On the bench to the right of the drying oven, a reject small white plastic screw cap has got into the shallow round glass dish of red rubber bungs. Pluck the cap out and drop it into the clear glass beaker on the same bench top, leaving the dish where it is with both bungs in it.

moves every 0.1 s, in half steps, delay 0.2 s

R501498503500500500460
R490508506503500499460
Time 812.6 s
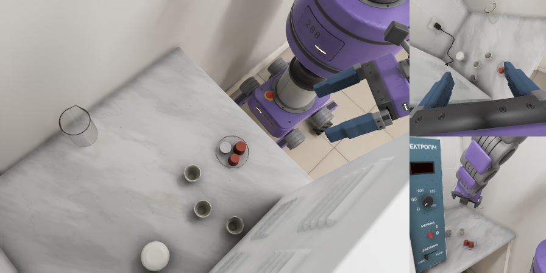C569 R565629306423562483506533594094e636544350

R473524509505502498460
R457550510508502497460
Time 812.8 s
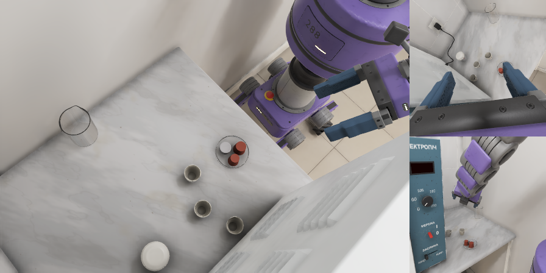C569 R565630306423562484506533594081e635544349

R446572510513504495466
R446588511517504493500
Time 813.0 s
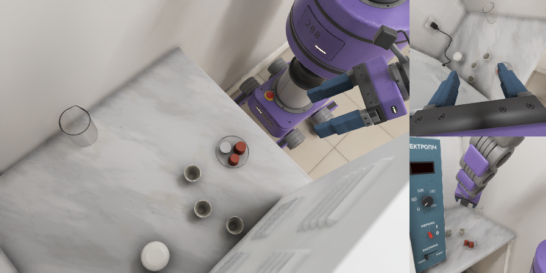C569 R560635307424563486508530595063e633548345

R450596511516504490500
R455596511514502489500
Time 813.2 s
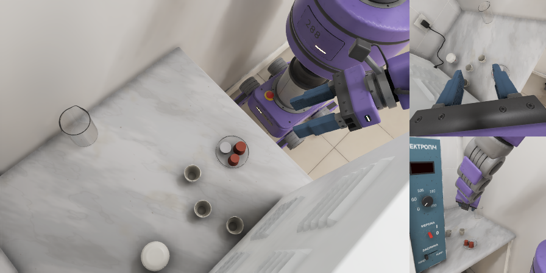C569 R554645308425566492510523597045e627554338

R457598510513502491500
R459600511514502489500
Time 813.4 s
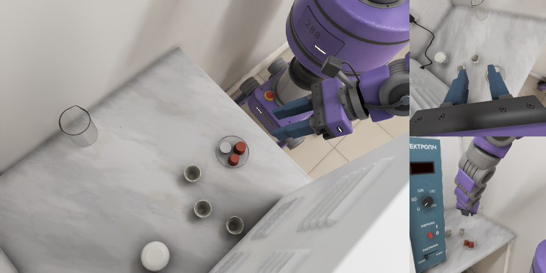C569 R550653309427568496512518598038e624557334

R464602509514502489500
R467598508512502490500
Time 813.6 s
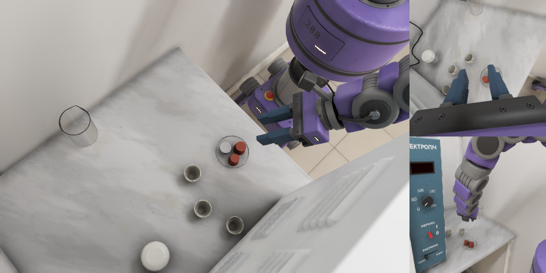C569 R544667310430572502514511598038e613569325

R471590506510500489500
R476572508509500491500
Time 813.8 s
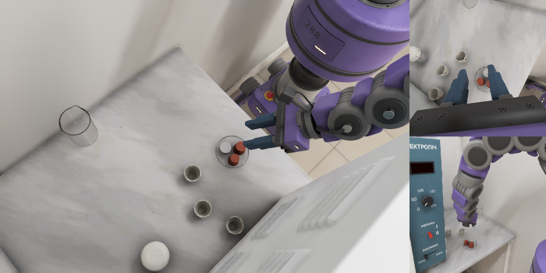C569 R540678311433574507515505599038e606577321

R483550507
R492524503499498497500
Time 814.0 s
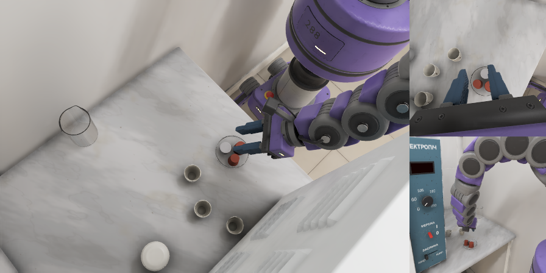C569 R537687312436576510516500599038e600583318

R499506502
R501498503500500500500
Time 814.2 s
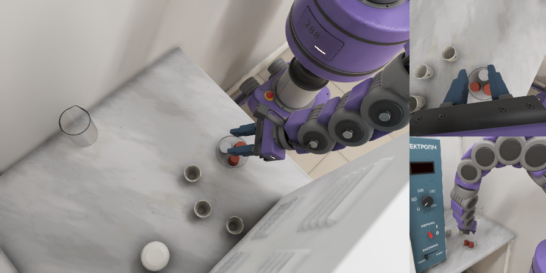C569 R536690312436576510516500599038e599585317

hold
hold
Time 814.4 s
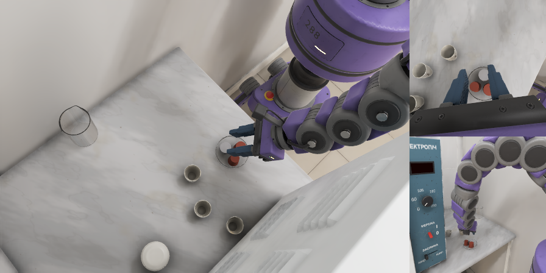C569 R536690312437577510515500599038e599586317

hold
hold
R500496504
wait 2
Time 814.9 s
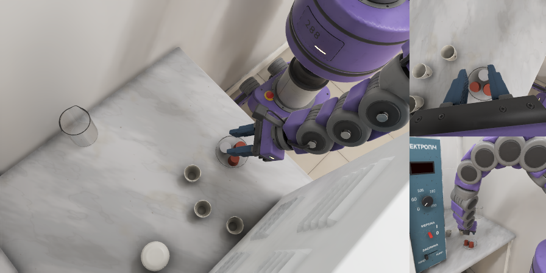C569 R536690312436576510515500599038e599586317

R501496503
hold
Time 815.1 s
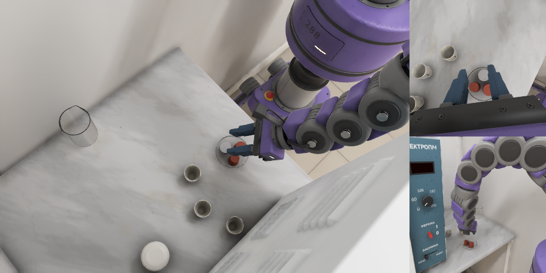C569 R536690312436577510515500599038e599586317

R501498503
R497514505500506500500
R493530510498514499500
R489540513498518499500
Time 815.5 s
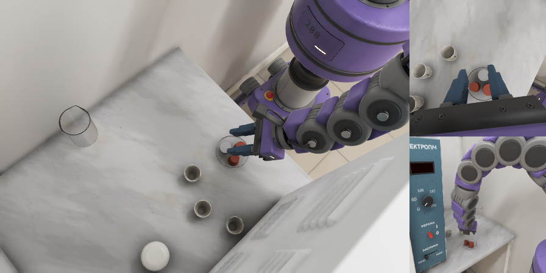C569 R536691312436576510516500599038e598587316

R489542514500518500500
R490540511500512500500
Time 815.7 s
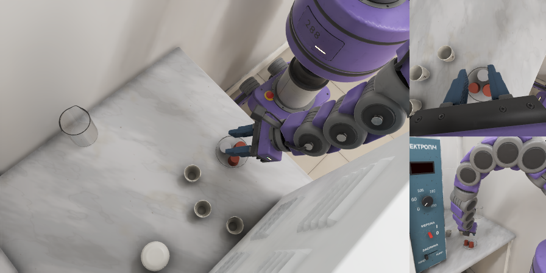C569 R535695313438577514522500598038e595591315

R493540505
R496530505
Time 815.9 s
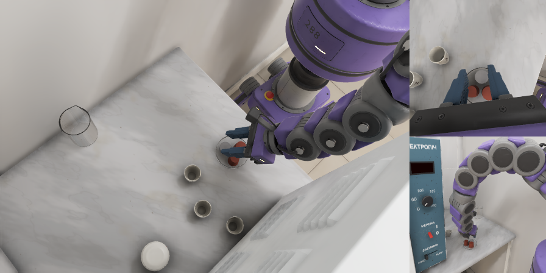C569 R534699314438577517527500596038e593593314

R497518505
R500508504
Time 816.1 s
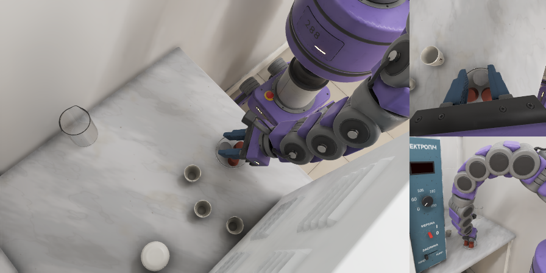C569 R534703314439577519529500596038e591598313

hold
hold
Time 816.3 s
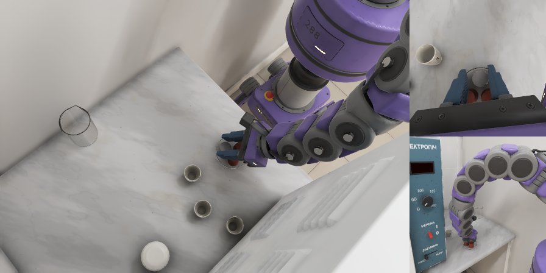C569 R533706315439577518529500596038e591600313

R500496504500500500497
hold
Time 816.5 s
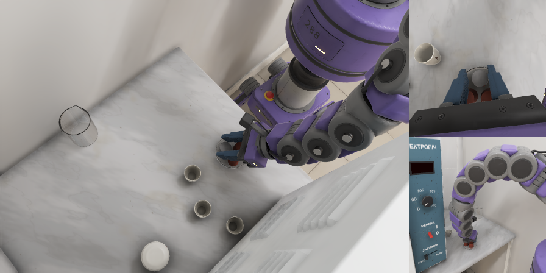C569 R533706315439577518529500596038e591600313

R499498502500500500497
hold
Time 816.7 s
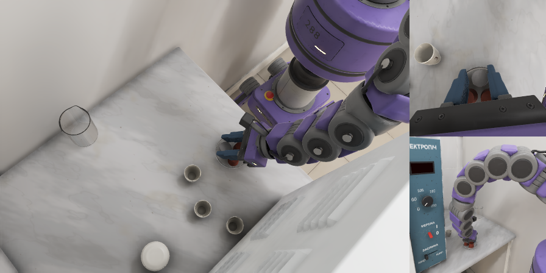C569 R533706315439577518529500596035e591600313

R501496503500500500497
hold
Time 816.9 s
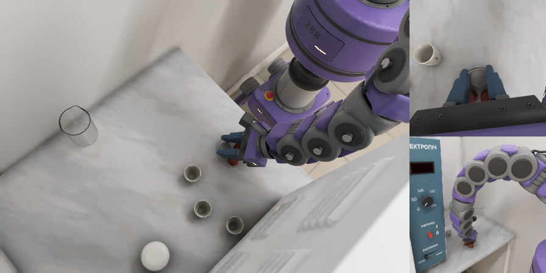C569 R533706315439577518529500596032e591600313

hold
R501498503500500500497
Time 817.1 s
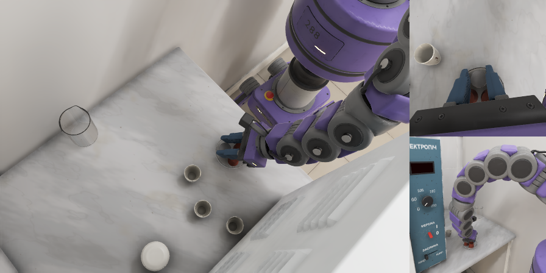C569 R533706315439577518529500596031e591600313

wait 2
R501482503
R499462502
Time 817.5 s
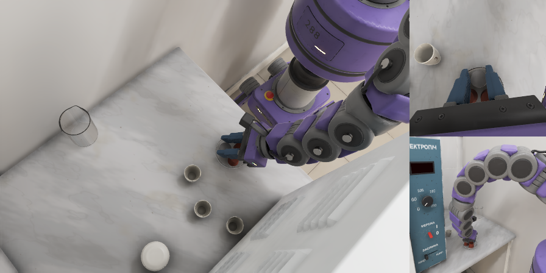C569 R533706315439577519529500596030e591600313

R492436503
R479420503499498502500
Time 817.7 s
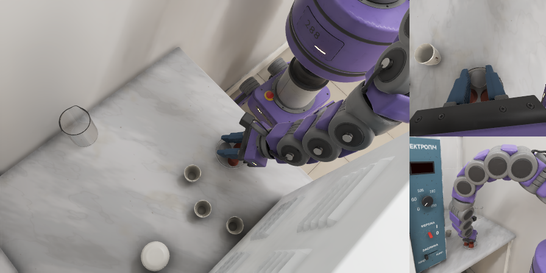C569 R533704315439577519529500596030e591597313

R453422506499496502500
R425434508500496500500e431450537
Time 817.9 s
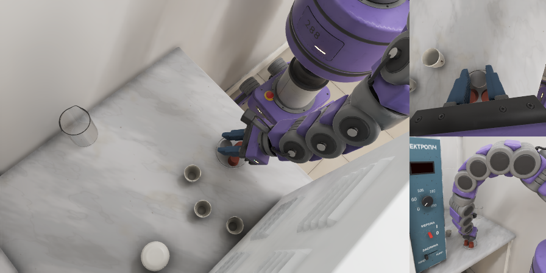C569 R532699315439577519529500596030e591594314

R404450509500496500500e415464537
R396460512499496502500e414478536
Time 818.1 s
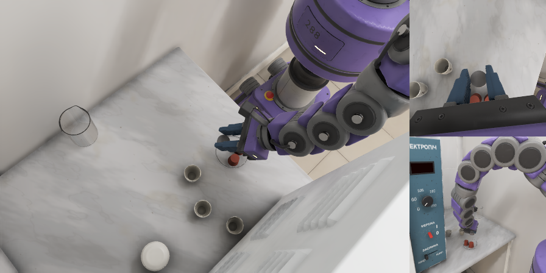C569 R526689315438576517527500596030e584584320

R395470514501494503500
R395476514501494503500
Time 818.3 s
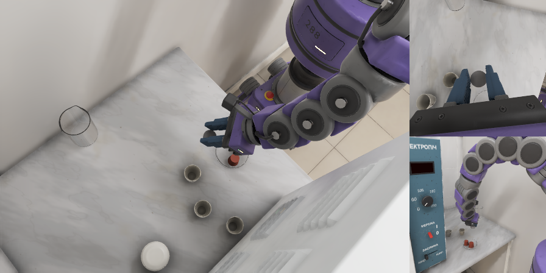C569 R515684316438577516526500597030e574581324

R395482511500494504500
R395486511
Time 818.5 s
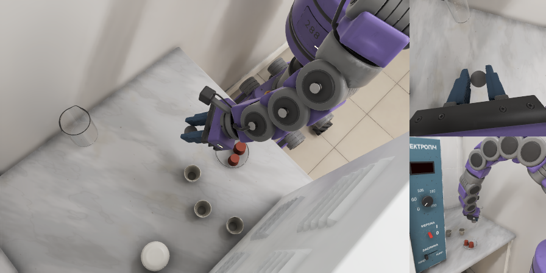C569 R503681317437576516524500597030e565580328

R393490510499494502500
R391490509498494504500
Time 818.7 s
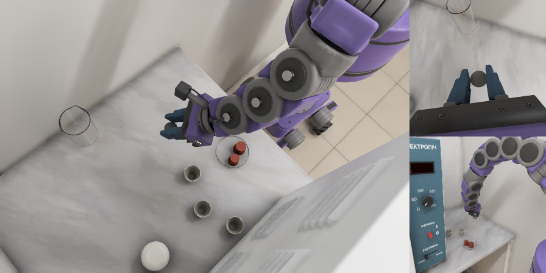C569 R492680319436576515522500597030e557581331

R393496510500494504500
R395500509500494504500
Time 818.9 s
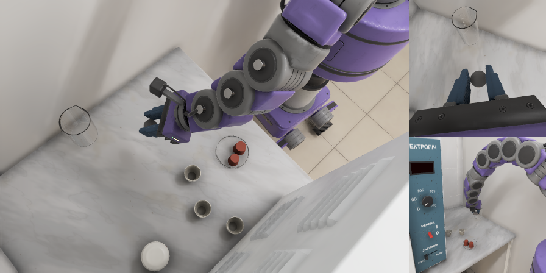C569 R480679320436576513521500598030e548583335

R395500509498494504500
R399504511
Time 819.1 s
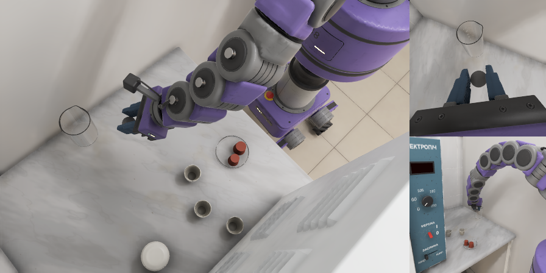C569 R468679321435575513519500598030e541587337

R412506508498496504500
R430510506500496504500
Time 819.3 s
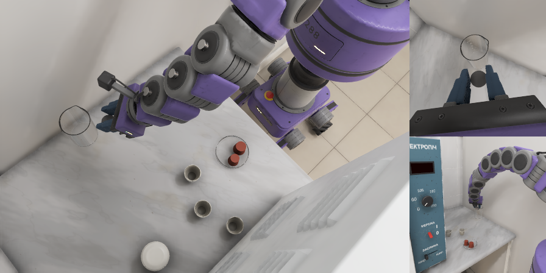C569 R457679322435575512517500598030e535592339

R450508502
R469508500
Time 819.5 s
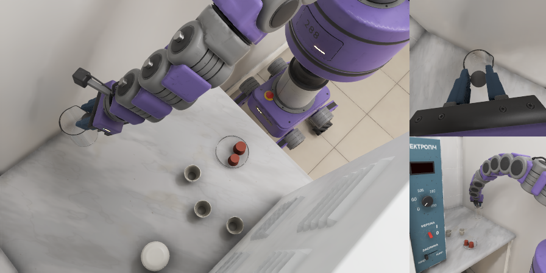C569 R447681323434575511517500599030e531597340

R487504500499498502500
hold
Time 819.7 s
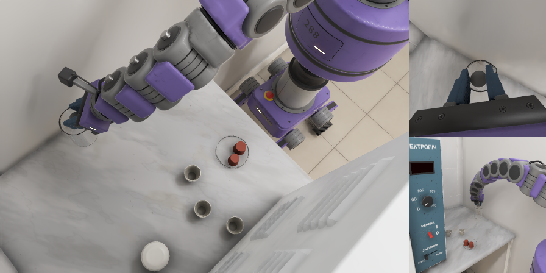C569 R442682323434574511516500599030e529601340

R503496499
hold
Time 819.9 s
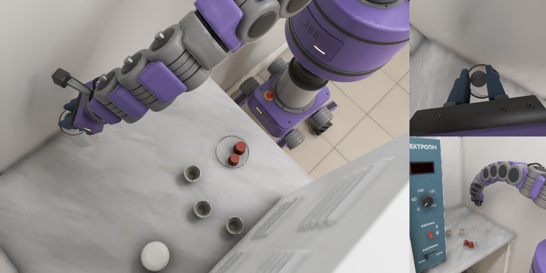C569 R441682323434574510515500599030e528601340

R502498501500500500517
hold
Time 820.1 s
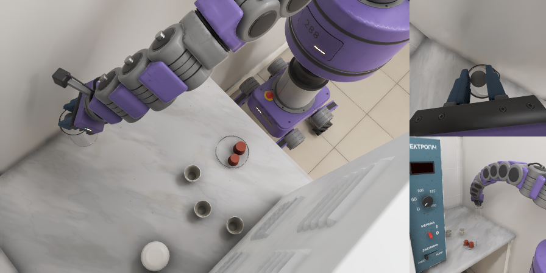C569 R441682323433574510515500599030e528601340

hold
hold
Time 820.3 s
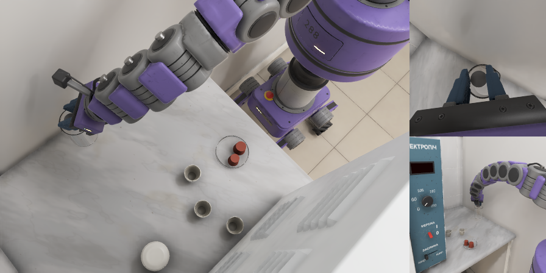C569 R441682323433574510515500599040e528601340

R503492504500500500540
R510474503500500500540
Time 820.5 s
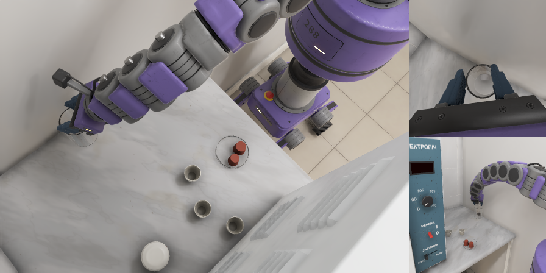C569 R441682323433574510515500599047e528601340

R520454501500500500538
R539434497
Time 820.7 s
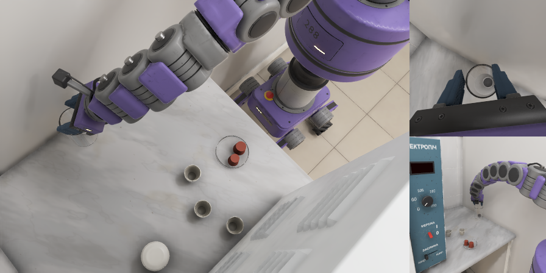C569 R442681323433574510515500599061e529599341

R555424496
R563424493
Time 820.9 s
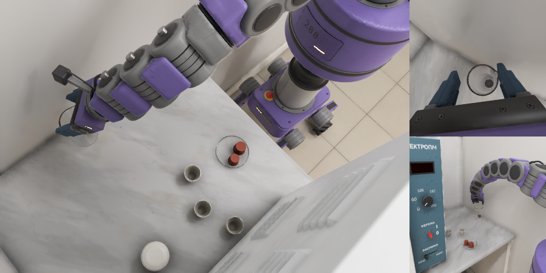C569 R444676323433574510515500599079e532592341

R563438495
R549458495
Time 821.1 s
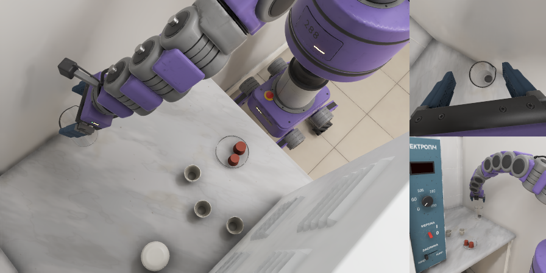C569 R450668322433574510515500599094e536583342

R533472496
R519486498
